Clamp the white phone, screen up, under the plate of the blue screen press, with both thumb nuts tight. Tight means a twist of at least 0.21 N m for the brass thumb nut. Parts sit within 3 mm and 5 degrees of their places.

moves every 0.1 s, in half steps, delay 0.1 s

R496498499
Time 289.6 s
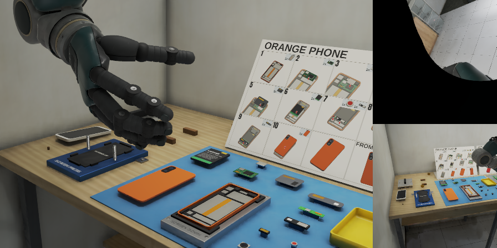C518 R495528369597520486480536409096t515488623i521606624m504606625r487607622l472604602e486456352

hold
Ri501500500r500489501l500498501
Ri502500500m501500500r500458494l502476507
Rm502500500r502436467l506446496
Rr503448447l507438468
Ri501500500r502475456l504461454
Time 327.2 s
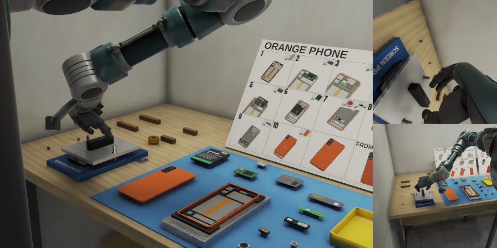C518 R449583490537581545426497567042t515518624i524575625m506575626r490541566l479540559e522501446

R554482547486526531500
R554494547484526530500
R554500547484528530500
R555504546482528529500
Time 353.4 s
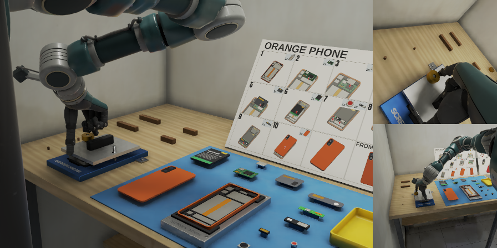C518 R440590485498600498528502596074t515488623i516610622m506544574r490540566l478539559e512511454

Ri500497501
hold
Ri502499501
Ri502498501
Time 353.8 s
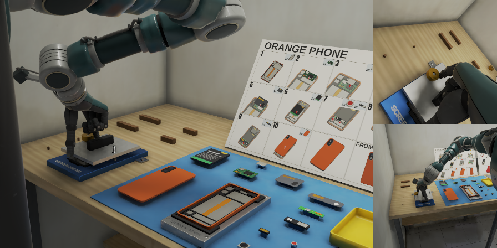C518 R440590485498600498529502596073t515488623i514607623m506544574r490540566l478539559e512511454

Ri502498501
Ri502498501
Ri502498501
R495498485
R489498468i502498501
R476500458i502497501
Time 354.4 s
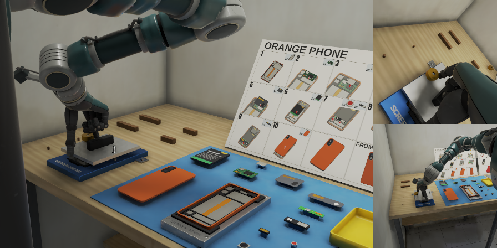C518 R440590484498600498529502596073t515488623i515607623m506544574r490540566l478539559e511511454

R458498464i503495502
R449498486
R455498516i501499501e466510521
R474500537i498501500
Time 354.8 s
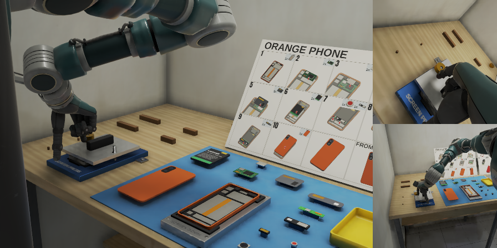C518 R433590478498600498529502596071t515488623i517604624m506544574r490540566l478539559e506515457

R497500546i498502499
R512500541
R515498534
R511490522
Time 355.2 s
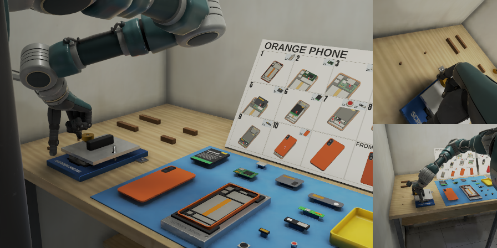C518 R431590487499600498528502596071t515488623i515603625m506544574r490540566l478539559e504514459

R507478509
R503468499
R500462494
R500468494
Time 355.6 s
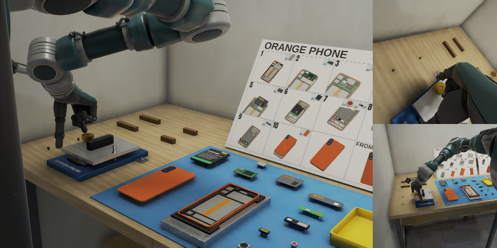C518 R433587490498600498529502596070t515488623i515602625m506544574r490540566l478539559e506512458

hold
hold
hold
hold
hold
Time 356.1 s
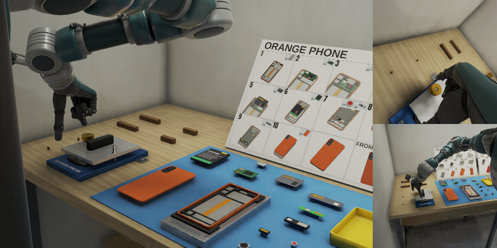C518 R433583490498600498528502596070t515488623i515602625m506544574r490540566l478539559e507511458

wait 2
R506482500500502500500t500505501i500495500
R519468506500504500500t500511501i500489500
R548468521500512500500t500512501i500490500
R576484537500518500500t500513501
R596496546500524500500t500513500i500494499
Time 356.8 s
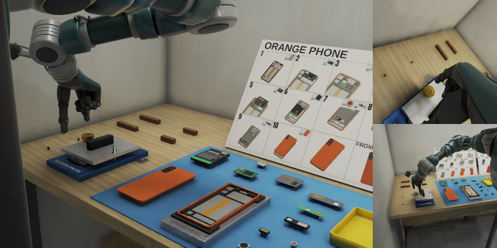C518 R437579492498600498532502595055t515497624i515591626m506544574r490540566l478539559e510508456

R601502549501526498500t500512500i500489500
R602502551501526498500t500510500i500488500
R600504551501524498500t500499500i500498500
R600504551501524498500t500505500i500495500r500500499
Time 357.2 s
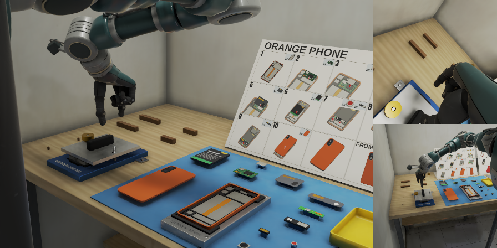C518 R457579503499600498548502588036t515511625i515581626m506544574r490540566l478539559e519503450

R600506551501526498500t500499500i500498500r500499500
R602506553500526500500t500503500i500495500
R600506551502526501500t500504500r500500501
R600504551503526499500
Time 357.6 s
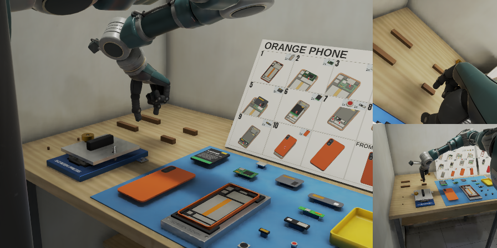C518 R477581514499600498563502578033t515513625i515577626m506544574r490540566l478539559e523500446

R600506551501526498500t500504500
R600506551501524498500t500505499i500494499r500500499
R600506551501524498500t500501500i500499500r500500499
R600506551503526499500i500501500r500500499
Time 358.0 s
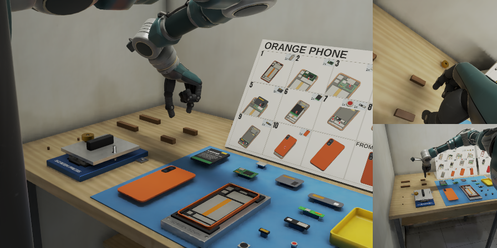C518 R498582526499600498576502565026t515518625i515574625m506544574r490540566l478540559e523500445

R600508551503526499500t500499500r500500501e477512525
R599514548501526498500r500500501
R597514547503524499500
R586526534500520500500
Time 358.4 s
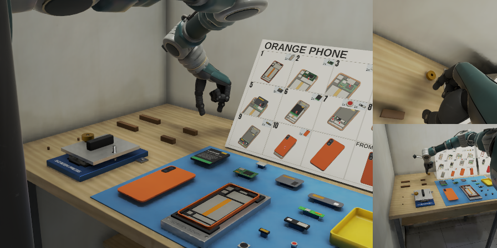C518 R518584537500600499586501551026t515518624i515575625m507544574r490540566l478539559e519503449

R570528524503516499500
R550528515501512498500
R536522508501508498500
R519512501
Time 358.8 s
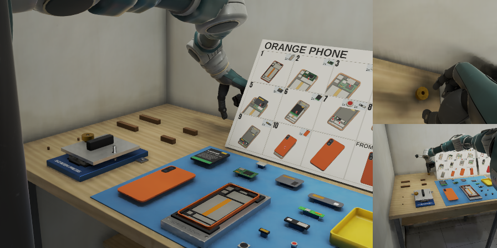C518 R534590544500600499592501540026t515518624i515575625m507544574r490540566l478540559e511509455

hold
hold
hold
hold
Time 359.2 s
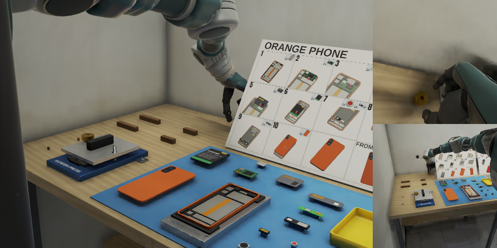C518 R536592545500600499592500539026t515518624i515575625m507544574r490540566l478540559e509511456

R497498497
R497496497
hold
R498496495
hold
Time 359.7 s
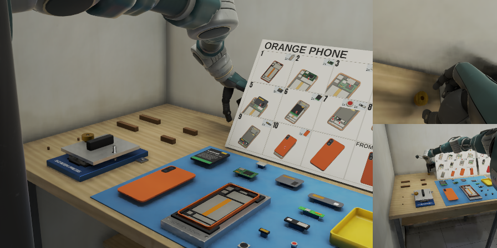C518 R536592545500600499592500539026t515518624i515575625m507544574r490540566l478540559e509511457

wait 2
R496500499500502500500
R495504502
R492506503
R495506502502500501500
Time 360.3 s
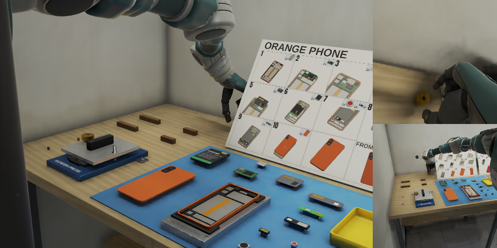C518 R535593546500600499593500538026t515518624i515575625m507544574r490540566l478540559e507512457

R496506500
R497506501
R496508500
R496508499
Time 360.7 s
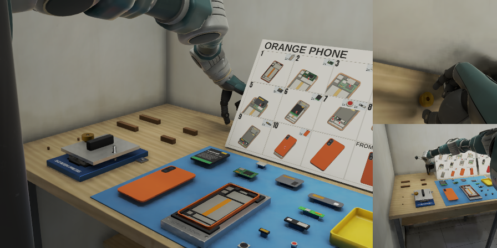C518 R535595547500600500593500538026t515518624i515575625m507544574r490540566l478540559e504514459

R498510495
R498510495
R498510495
R498508495
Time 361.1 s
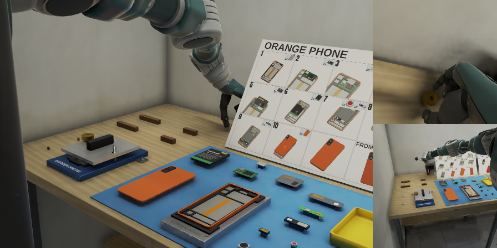C518 R535597548500600500593500538026t515518624i515575625m507544574r490540566l478540559e502516460

R497508492
R498508493
R498508493
R498508495
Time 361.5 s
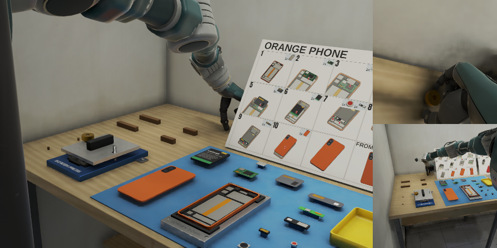C518 R535600548500600500593500538026t515518624i515575625m507544574r490540566l478540559e500518460

R498496493
R496496494
hold
hold
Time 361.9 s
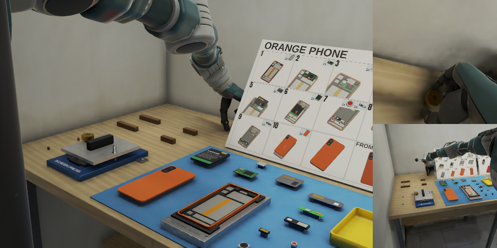C518 R535600548500600500593500538027t515518624i515575625m507544574r490540566l478540559e499519461

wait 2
Rt500501500i500499500
Rt500505500i500495500
hold
R497486492i500495500
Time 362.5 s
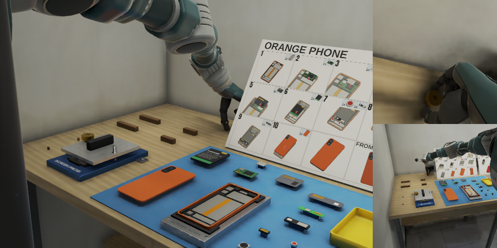C518 R535600548500600500593500538023t515521624i515574625m507544574r490540566l478540559e499519461

R497472492t500504500i500495500
R481454493500496500500i500495500
R458444492500490500500t500503500i500495500
R429438489500484500500t500503500i500495500
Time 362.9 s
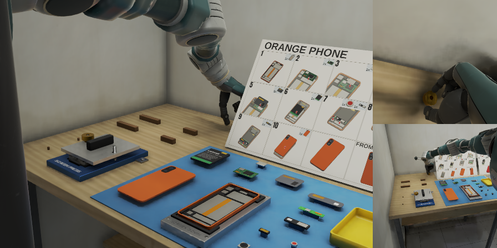C518 R532594548500600500592500540016t515525624i515568625m507544574r490540566l478540559e504515459

R411438486500478500500t500504500i500495500
R401442478500472500500t500504500i500495500
R401448467500470500500t500504500i501495500
R404460449500466500500t500504500i501495500
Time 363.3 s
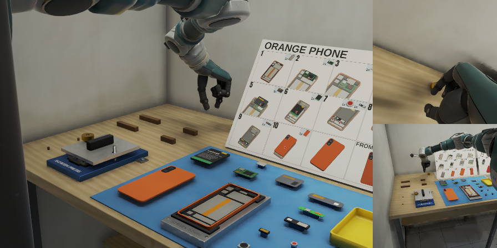C518 R515582544501600500584499554009t515529624i515562626m507544574r490540566l478540559e514506454

R411474432498462499500t500504500i501495500
R418488418498460499500t500504500i500495500
R424496414497460501500t500504500i500495500
R426502410497460501500t499504500i500495500
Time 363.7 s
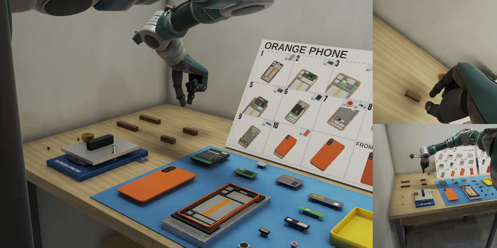C518 R497577530501600500567499574001t515534624i516556626m507544574r490540566l478540559e523500446

R427502409497460501500t500504500i501495499
R427502409498460499500t500504500
R428502411498460499500t500504500
R428502411498460499500t500505500
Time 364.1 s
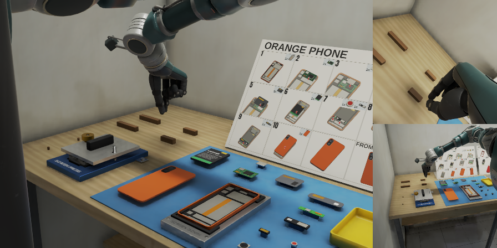C518 R483577512501600500544500590000t515538624i517551625m507544574r490540566l478540559e529495439

R428502411497462501500t500505500i500499500
R426504410497462501500t500506498i500495498r500500499
R425508412497460501500t501512495i502487495m500500497r500500497l501500498
R431516423498464499500t502517492i503481492
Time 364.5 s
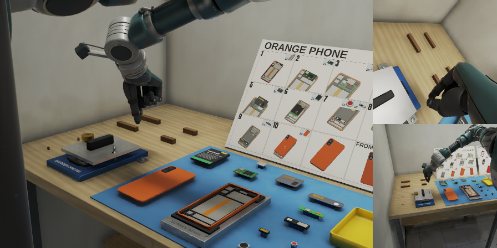C518 R469578494501600499519501598000t515541625i517552625m507544574r490540566l478539559e531492436

R441524438498472499500t502517493i503482493m500500497r500500497l501500497
R453526456500478500500m500500497r500500497
R464524471500484500500m500500497r500500497l500500498
R479514483m500500497r500500497l500500498
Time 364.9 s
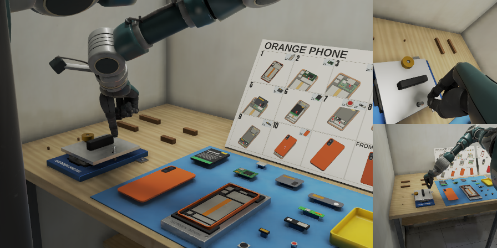C518 R458582482502600499499501600000t515542624i518550625m507544570r490540562l479540556e529494438

Rm500500497r500500497l500500498
R500500496m500500497l500501498
Rm500500497r500501497l500501498
R501498498m500500497
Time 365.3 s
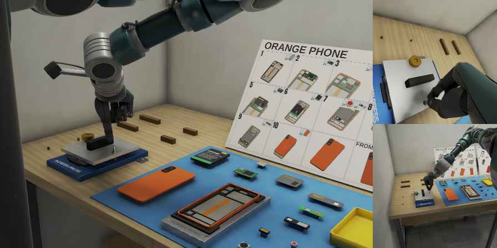C518 R456584481502600499497501600000t514541624i518550625m507544566r490540559l479540553e528496439

R502484501t502510496i501489495m499500500r500501500
R509466506500504500500t501494500i498507500m500499505r500500504l500500503
R530466523500512500500t501479501i497522501m500498508r499502506l500499504
R557478542502524501500t500478501i497521501m500499508r500500507l500499503
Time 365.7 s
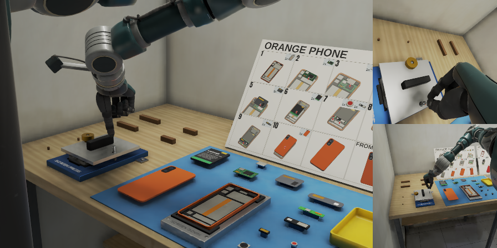C518 R457580482502600499499502600000t515539624i518552625m506543567r490541560l478540554e529495438

R573490561502532501500i498519500m500500503l501498503
R576498569502536501500m500501502l501499503
R574502574501536503500m500501502
R572504578502538501500
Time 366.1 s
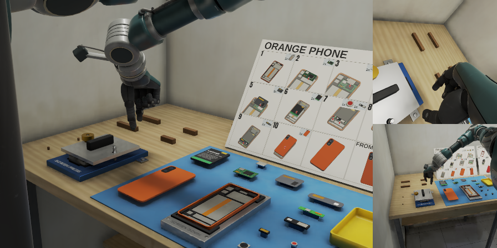C518 R472579495501600499521501598025t515519625i515574626m506543573r490541566l479539558e531491435

R570506579500538500500l500500501
R568506579500536500500
R568508579502536501500
R567508580503536499500
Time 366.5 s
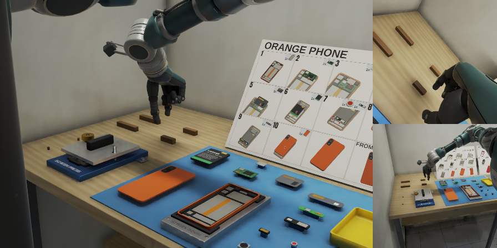C518 R486581512500600498546502589026t515518625i515575625m506543574r490541566l479539559e530494438

R567508580503538499500
R568508579502538501500
R568508579502536501500
R568508579500536500500
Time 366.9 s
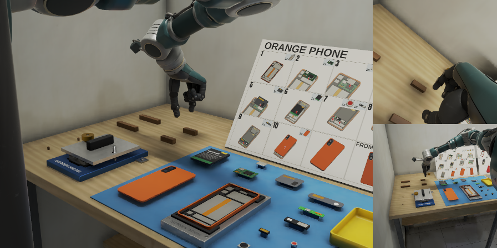C518 R499583530499600499567501574026t515518625i515575625m506543574r490541566l479539559e525499444

R570510573501536498500e446538550
R577514567503536499500
R584518553503534499500
R590524534500532500500
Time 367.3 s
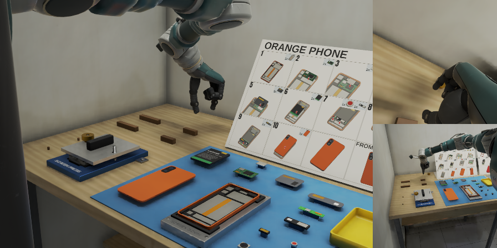C518 R514586545499600499584501555026t515518625i515575625m506543574r490541566l479539559e515507453

R585526512501524498500
R575526495503516499500
R559520487503510499500
R545514485501508498500
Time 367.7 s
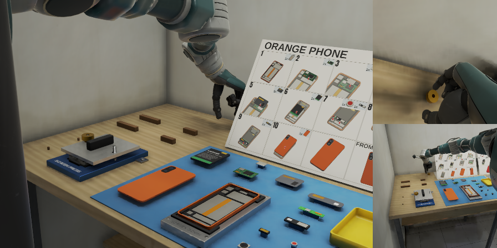C518 R531591549499600499591501541026t515518625i515575625m506543574r490541566l479539559e506513458

R522508489
R507502494501502498500
hold
hold
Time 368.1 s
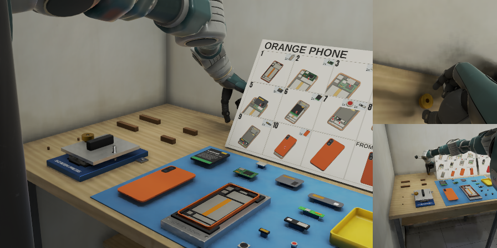C518 R535593548500600499592501538026t515518625i515575625m506543574r490541566l479539559e504515458

hold
hold
R498496493
hold
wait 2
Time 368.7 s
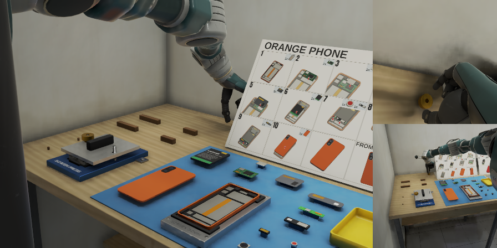C518 R535593548500600500592500538026t515518625i515575625m506543574r490541566l479539559e504515458

R496500494
R496506494
R497514492
R497516492
R496516494
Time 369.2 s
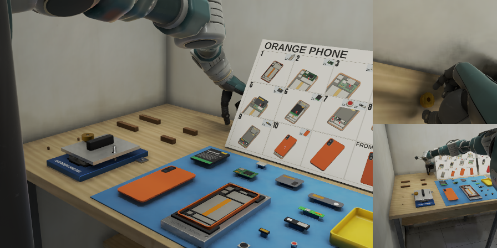C518 R535595547500600500592500538026t515518625i515575625m506543574r490541566l479539559e504516458

R496514494
R498512495
R498508493
hold
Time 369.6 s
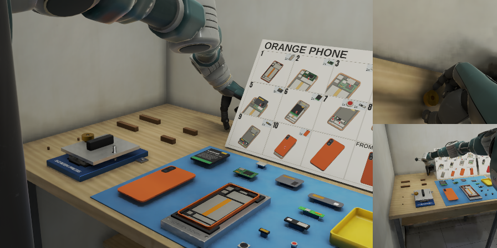C518 R535599548500600500592500538026t515518625i515575625m506543574r490541566l479539559e501518459

hold
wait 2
R498496495t500505500i500497500
Rt500507500i500495500
hold
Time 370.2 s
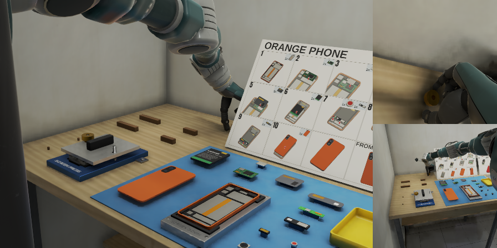C518 R535599547500600500592500538025t515519625i515575625m506543574r490541566l479539559e501519459

Rt500506500i500495500
Rt500506500i499495500
Rt500506500i500495500
Rt500506500i500497500
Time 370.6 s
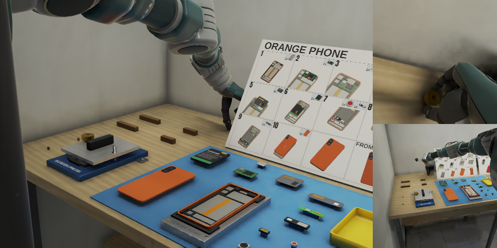C518 R535599548500600500592500538014t515527625i515569626m506543574r490541566l479539559e500519460

Rt500505499i500495499
Rt501511497i501489497m500500497r500500498l500501498
Rt502516494i503482494r500500497l501500497
Rt502517494m500500497
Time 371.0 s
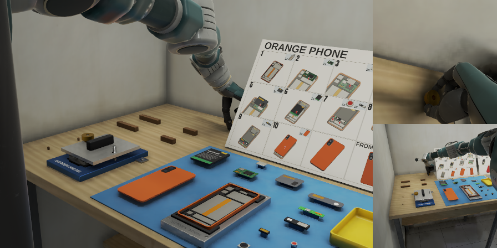C518 R535599548500600500592500538012t515529625i515568626m506543574r490541565l479539559e500519460

Rt501518494i502481495m500500497r500500497l501501497
Ri502482495m500500497r500500497l500500498
Rm500500497l500500498
Rm500500497r499500497l500500498
